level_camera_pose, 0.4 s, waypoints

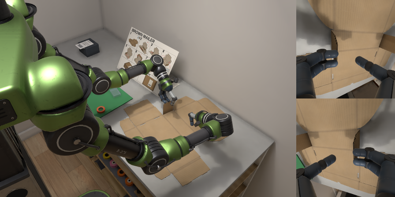R 232 951 800, -19 93 32, 49 37 -79, 34, tips 0 -29 129, 12 23 129, -12 23 129. L 119 951 983, 20 93 -32, 49 -37 -79, 35, tips 0 29 129, 12 -23 128, -12 -23 128. Base. Camera 1839, 0 68 73, 100 0 0
R558738450481593532549537421034t500500500i500500500m500500500 L530738496520593468549463421035t500500500i500500500m500500500 B500500500

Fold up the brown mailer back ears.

R552750459480593532549537421040i500506503m500506504 L535750486520593468548462421040i500494503m500495503
